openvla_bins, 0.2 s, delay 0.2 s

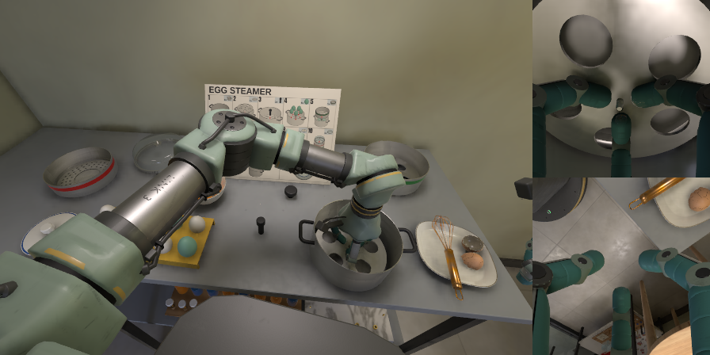R 414 144 350, 0 72 69, 98 -13 13, 36, tips 0 -26 146, 22 13 147, -22 13 147. L 209 175 590, 2 74 67, -68 -48 55, 21, tips 0 18 132, 15 -9 132, -17 -10 133. Base. Head 14 44. Camera 566, 0 -72 -70

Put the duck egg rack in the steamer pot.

128 128 128 128 128 128 64 128 128 128 128 128 128 128 128 128 128 112 112 128 128 128 37 128 126 128 128 128 128 128 128 128 128 128 128 128 128
